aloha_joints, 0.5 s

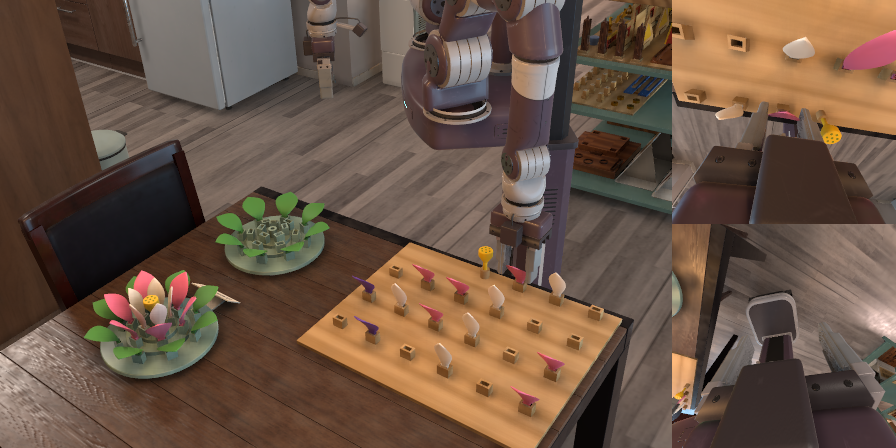R joints -11 5 23 127 0 25 11, 322 -137 212, 0 0 -100, 0 -100 0, 94. L joints 109 24 42 115 -1 -2 -55, -22 427 64, 0 1 -100, 79 -61 0, 44. Torso joints 711. Base. Camera 239 1498 872, 5 -84 -54, -100 -1 -7
[1.902, 0.428, 0.740, 2.011, -0.024, -0.043, -0.968, 0.46, -0.194, 0.095, 0.399, 2.210, -0.002, 0.439, 0.196, 1.00, 0.711, 0.000, 0.000, 0.000]

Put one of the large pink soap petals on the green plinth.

[1.871, 0.152, 0.685, 2.104, 0.092, 0.199, -1.033, 0.36, -0.195, 0.091, 0.395, 2.210, -0.002, 0.448, 0.197, 1.00, 0.709, 0.000, 0.000, 0.000]
